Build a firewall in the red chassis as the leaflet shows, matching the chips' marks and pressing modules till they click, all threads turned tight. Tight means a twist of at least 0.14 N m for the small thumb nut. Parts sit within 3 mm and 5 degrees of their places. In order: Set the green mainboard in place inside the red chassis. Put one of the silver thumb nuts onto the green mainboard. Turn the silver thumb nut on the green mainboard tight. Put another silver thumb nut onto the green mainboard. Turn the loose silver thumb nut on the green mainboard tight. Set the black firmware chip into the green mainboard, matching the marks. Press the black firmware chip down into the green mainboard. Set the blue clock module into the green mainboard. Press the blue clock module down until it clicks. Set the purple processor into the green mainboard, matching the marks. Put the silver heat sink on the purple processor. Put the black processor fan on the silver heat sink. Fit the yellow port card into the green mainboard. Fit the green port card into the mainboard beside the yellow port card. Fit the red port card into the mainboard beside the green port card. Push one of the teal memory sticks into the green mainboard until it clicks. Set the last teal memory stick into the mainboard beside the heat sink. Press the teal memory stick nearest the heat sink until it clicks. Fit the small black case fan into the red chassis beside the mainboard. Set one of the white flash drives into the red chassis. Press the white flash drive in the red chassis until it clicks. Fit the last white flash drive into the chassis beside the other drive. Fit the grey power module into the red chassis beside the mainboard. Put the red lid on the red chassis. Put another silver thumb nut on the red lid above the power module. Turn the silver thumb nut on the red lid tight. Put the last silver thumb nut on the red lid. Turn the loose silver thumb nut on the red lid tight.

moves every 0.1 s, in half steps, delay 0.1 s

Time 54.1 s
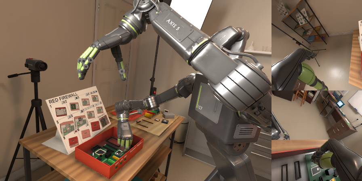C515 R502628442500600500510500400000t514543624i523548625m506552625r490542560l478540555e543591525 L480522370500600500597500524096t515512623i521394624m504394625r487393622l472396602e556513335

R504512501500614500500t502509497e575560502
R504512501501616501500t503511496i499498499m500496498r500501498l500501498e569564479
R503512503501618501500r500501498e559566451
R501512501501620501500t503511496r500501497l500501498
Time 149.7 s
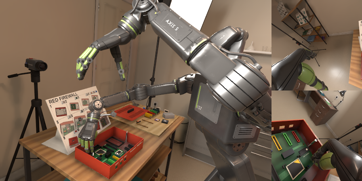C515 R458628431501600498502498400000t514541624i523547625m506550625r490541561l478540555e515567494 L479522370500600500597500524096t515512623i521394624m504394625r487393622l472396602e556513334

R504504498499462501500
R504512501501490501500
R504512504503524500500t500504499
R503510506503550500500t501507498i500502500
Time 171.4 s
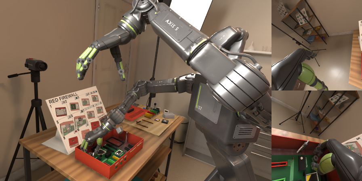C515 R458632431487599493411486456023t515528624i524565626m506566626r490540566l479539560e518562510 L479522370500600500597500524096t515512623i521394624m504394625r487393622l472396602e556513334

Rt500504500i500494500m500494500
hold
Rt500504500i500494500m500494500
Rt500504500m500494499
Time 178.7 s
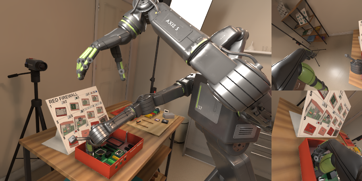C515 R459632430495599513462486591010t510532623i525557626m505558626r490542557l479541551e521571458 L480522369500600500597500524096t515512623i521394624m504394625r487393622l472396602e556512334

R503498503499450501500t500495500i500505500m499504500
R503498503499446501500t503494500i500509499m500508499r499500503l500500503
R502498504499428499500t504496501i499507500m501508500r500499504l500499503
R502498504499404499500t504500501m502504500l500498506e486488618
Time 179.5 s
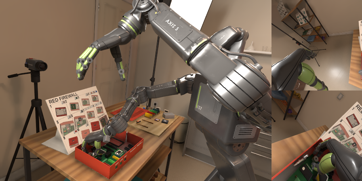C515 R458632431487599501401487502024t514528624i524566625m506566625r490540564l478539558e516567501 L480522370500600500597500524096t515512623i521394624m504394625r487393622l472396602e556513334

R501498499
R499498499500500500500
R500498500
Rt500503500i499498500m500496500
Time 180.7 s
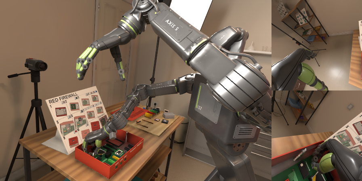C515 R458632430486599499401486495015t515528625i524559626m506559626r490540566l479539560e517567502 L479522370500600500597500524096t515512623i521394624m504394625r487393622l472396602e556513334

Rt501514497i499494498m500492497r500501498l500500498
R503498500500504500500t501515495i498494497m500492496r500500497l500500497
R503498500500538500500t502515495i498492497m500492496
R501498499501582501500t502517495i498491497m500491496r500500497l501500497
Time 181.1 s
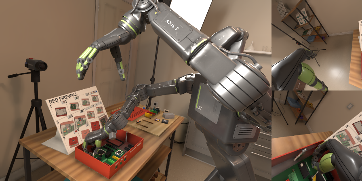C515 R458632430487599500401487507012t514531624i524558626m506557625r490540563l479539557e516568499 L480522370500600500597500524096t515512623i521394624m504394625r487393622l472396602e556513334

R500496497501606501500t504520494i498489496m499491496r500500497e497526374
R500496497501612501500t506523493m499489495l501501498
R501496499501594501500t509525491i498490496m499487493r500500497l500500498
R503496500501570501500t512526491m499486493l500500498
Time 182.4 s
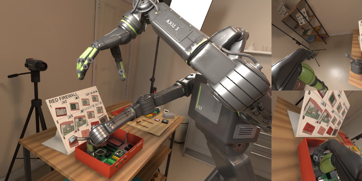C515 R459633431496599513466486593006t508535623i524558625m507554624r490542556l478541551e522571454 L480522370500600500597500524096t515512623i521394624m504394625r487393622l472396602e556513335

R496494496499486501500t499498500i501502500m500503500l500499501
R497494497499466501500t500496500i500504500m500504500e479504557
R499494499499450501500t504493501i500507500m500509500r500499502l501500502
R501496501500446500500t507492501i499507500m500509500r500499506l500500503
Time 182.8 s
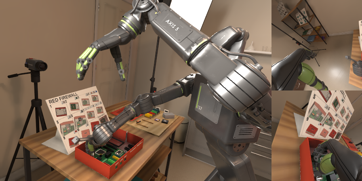C515 R458632430492599512447486584016t507530623i525562626m507561625r490541557l478540552e519572465 L479522369500600500597500524096t515512623i521394624m504394625r487393622l472396602e556513334

R503498503500438500500t509494501i499504500m499508500l501499503
R502498504500416500500t505499501m499502500l501498503
R504498504499396499500t502502501r500500502l501498503e490482628
R506498505499388499500m500498500r500500502
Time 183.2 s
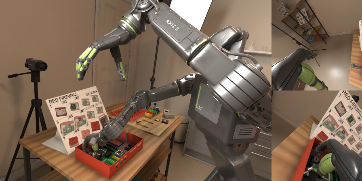C515 R458632430487599506409486538026t515526624i524566626m506567625r490540563l479539556e516571488 L480522369500600500597500524096t515512623i521394624m504394625r487393622l472396602e556513334

R504496504499406499500t500502500r500500502l500500502
R503496503500448500500r500500502
Rl500500501
Rr500501502l500500501
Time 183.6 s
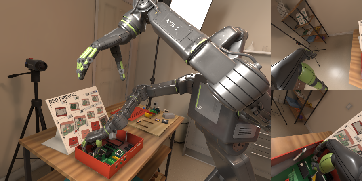C515 R458632430486599500401486496023t515528624i524566626m506566625r490540565l479538558e517568501 L479522370500600500597500524096t515512623i521394624m504394625r487393622l472396602e556513334

R500498500497500500500
R501498501l500501501e497494500
R503498503500500500500
hold
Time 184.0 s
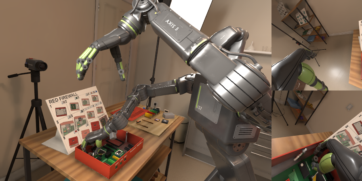C515 R458632430486599499401486496023t515528624i524566626m506566625r490540566l478539559e517567502 L479522370500600500597500524096t515512623i521394624m504394625r487393622l472396602e556513334

hold
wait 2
R501498499
hold
R501498499
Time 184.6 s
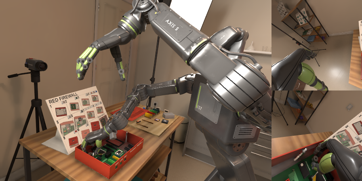C515 R458632430486599499401486496023t515528624i524566626m506566625r490541566l478539559e517567502 L479522370500600500597500524096t515512623i521394624m504394625r487393622l472396602e556513334

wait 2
Rt500503500i500496500m500497500
Rt500505500i500494500m500495500
Ri500494500
Rt500499500i500494500m500495500
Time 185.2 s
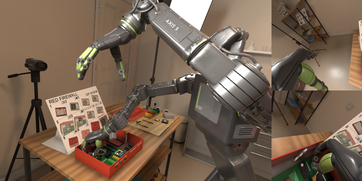C515 R458632430486599499401486496018t515530625i524562626m506563625r490541566l478539559e517567501 L480522370500600500597500524096t515512623i521394624m504394625r487393622l472396602e556513334

Ri500494500m500495500
Ri500494500m500498500
Rt501511497i499496498m500498498r500500499
Rt502522494i498494497m499495497r500500497l501500497
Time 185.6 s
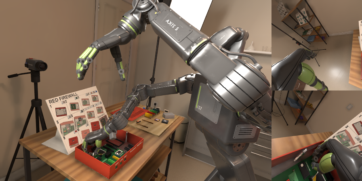C515 R458632430486599499401486496015t515528625i524557626m506559626r490541566l478539559e516567501 L479522370500600500597500524096t515512623i521394624m504394625r487393622l472396602e556513334

R504498501500502500500t503529490i497490495m499490495
R501496501500538500500i498489495r500500497
R499496501500582500500i498486495m500488495r500500497l501500498
R497496500501606501500m500489495r500500497l501501498e499522381
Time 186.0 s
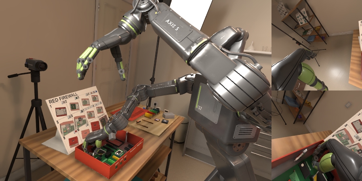C515 R458632430487599501402486515011t513533624i524557625m506559625r490540563l479539557e516570493 L480522370500600500597500524096t515512623i521394624m504394625r487393622l472396602e556513334

R499496501501610501500t506525491i497489496r500500497l500501498
R500496503501592501500t510525490i497491496m499488494r500500497l500500498
R504496504501570501500t513525491m499487494l500500498
R504496504501558501500t516525491r500501497l500501498
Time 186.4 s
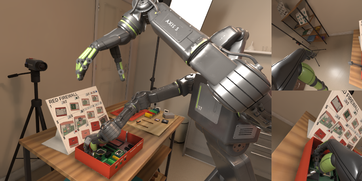C515 R458632430491599510437487576008t506534623i524554625m507560625r490540560l479540554e518572469 L479522369500600500597500524096t515512623i521394624m504394625r487393622l472396602e556513334

R503496503500554500500
R504494504501538499500t518524491m498486493l500501498
R504494504501518499500t520524491i497491496r500501498
hold
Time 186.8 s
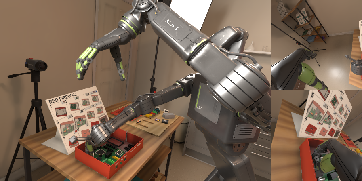C515 R458632430495599513464486592007t505535623i525555625m506560625r490541557l479541552e522570454 L479522369500600500597500524096t515512623i521394624m504394625r487393622l472396602e556512334

Rt520523491i496487495m500489495r499501499
Rt516523491i495485494m500492496l500501500
Rt508511497i497493497m500497498
Rt499500500i500499500m499501500r501500500l500499500
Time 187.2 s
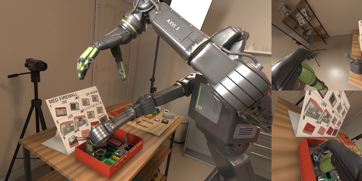C515 R459632430496599513466486593007t509535623i525558626m506556624r490542556l478542551e522570454 L480522370500600500597500524096t515512623i521394624m504394625r487393622l472396602e556513334

Rt500498500i501502500m500503500l500499500
Rt501496500i501504500m500504500
Rt504494500i500508499m500508500r500499502l500500501
R501496501t507494501i499507500m501509501r499499504l501499503
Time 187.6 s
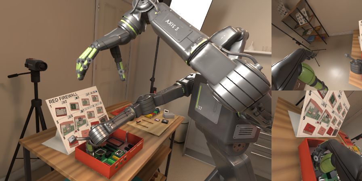C515 R459632430496599513466486593014t507531623i526561626m505560624r491542556l478541551e522570454 L480522369500600500597500524096t515512623i521394624m504394625r487393622l472396602e556513334

Rt507496501i498504500l501497504
Rt504499501m501502501r500499506l501499505
R503490503m500499501r500499505
R503476503r500500504l500500503e492484509
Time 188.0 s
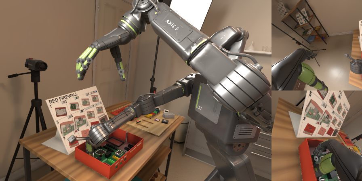C515 R458632430496599513465486593025t514527624i524566625m506567625r490540562l479539556e522570454 L479522369500600500597500524096t515512623i521394624m504394625r487393622l472396602e556513334

R503458503t501501500r500500502e484474518
R503446503r500500502l500500502e484472518
R503442503500500500500e486474515
R503444503e489476512
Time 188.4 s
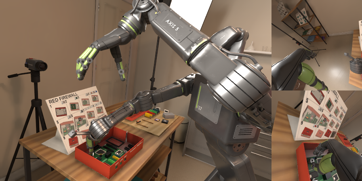C515 R458623430495599513465486593024t515528624i524566625m506566626r490540565l478539559e518564459 L480522369500600500597500524096t515512623i521394624m504394625r487393622l472396602e556512334

R503462503e495482509
R503482503
hold
hold
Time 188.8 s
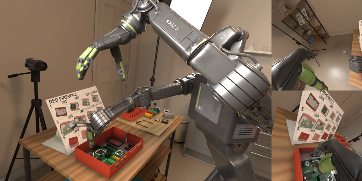C515 R459617430495599513465486593023t515528624i524566625m506566626r490540566l478539559e517562460 L480522369500600500597500524096t515512623i521394624m504394625r487393622l472396602e556513334

hold
hold
R503496503
R504498504
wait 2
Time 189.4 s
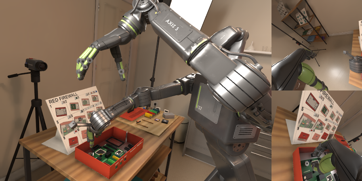C515 R459617430495599513465486593023t515528624i524566625m506566626r490540566l478539559e517562461 L480522369500600500597500524096t515512623i521394624m504394625r487393622l472396602e556513334

hold
Rt500498500i500502500m500499499
Rt500489502i499513503m499490492
Rt500475502i497527502m499481476
Rt500466499i494533499m500480461
Rt500470497i494526496m501488463
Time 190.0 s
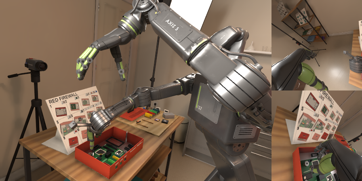C515 R459617430495599513465486593049t515506627i521591628m505547602r490540566l478539559e517562461 L480522369500600500597500524096t515512623i521394624m504394625r487393622l472396602e556513334

Ri494514496m501496476
Rm501499490
Rt500494498m500500494
Rt500493498
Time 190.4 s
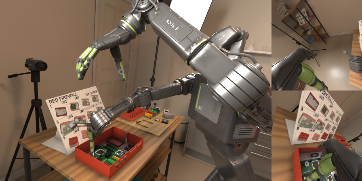C515 R459617431495599513465486593067t515492624i515605624m506543577r490540566l478539559e517562461 L479522370500600500597500524096t515512623i521394624m504394625r487393622l472396602e556513334

Rt500493498
Rt500492498
Rt500494498i500499500
R506484503t500511500i500488501
R509462508499496499500t500513500i500488501
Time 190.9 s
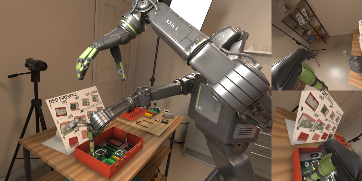C515 R459616431495599513465486593065t515492624i515601625m506543575r490540566l478539559e516562462 L479522370500600500597500524096t515512623i521394624m504394625r487393622l472396602e556513334

R518452530499492499500t500514500i500489500e480478560
R532456563498488496500t500512500i500489500e472460600
R546470589500484492500t500514500i500487500e478452624
R553482604501480490500t500515500i500488500e488442628
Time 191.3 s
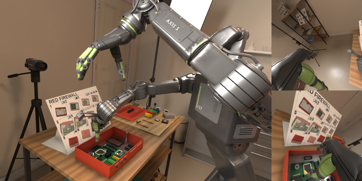C515 R465607442496599512457487589039t515510624i515584626m506543575r490540566l478539559e511554482 L480522369500600500597500524096t515512623i521394624m504394625r487393622l472396602e556512334

R558492608502480489500t500512500i500489500e500434620
R559496610502482489500t500509500i500488500e511426611
R559498607502482489500t500508500i500489500e523426601
R559498607502484486500t500501499i500496499m500500499e533444602
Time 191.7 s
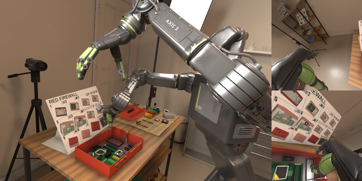C515 R477606465501599514443489581018t515524624i515570626m506543575r490540566l478539559e514539507 L479522370500600500597500524096t515512623i521394624m504394625r487393622l472396602e556513335

R559498610504488487500t501511498i501488497m500500497r500500498l500500499e542470599
R558498608502488489500t500501500i500496500m500501500r499500500l501500500
R558500605502490489500t501510498i501489498m500500498r500500498l500500499
R556498604504492490500t499496501i499504501m500500502r500500501l500500501
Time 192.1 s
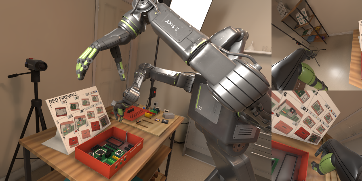C515 R489606488508598516435493576009t515529623i516563625m506544573r490540565l479539559e525535530 L479522370500600500597500524096t515512623i521394624m504394625r487393622l472396602e556513335

R557500603505492491500t500507499i500494499m500500499r500500499l500500499
R557498603505494491500t499496502i499506502m500500502r500500501l500500501
R557498603504496490500r500500501
R557498603504498490500t500495501
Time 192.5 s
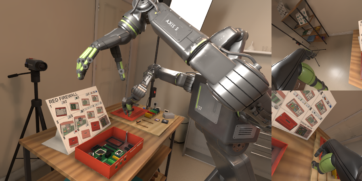C515 R502607512514597519431496572009t515529624i515564625m506543574r490540566l478539559e546538550 L479522370500600500597500524096t515512623i521394624m504394625r487393622l472396602e556513335

R557498603505498491500
R557502603505498491500
R555514600505498491500
R551530592504498493500
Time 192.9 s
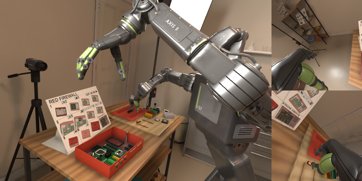C515 R514608534520595522430498571013t515527624i515566626m506544575r490540566l478539559e572545561 L480522370500600500597500524096t515512623i521394624m504394625r487393622l472396602e556513335

R544546576504498493500
R533558555503498494500
R520558535503498497500
R510550515e489488500
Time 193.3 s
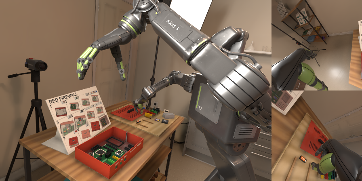C515 R521620548524594524428500570013t515527624i515566626m506544575r490540566l478539559e584546563 L480522370500600500597500524096t515512623i521394624m504394625r487393622l472396602e556513335

R504532504e482488499
R503512500
hold
hold
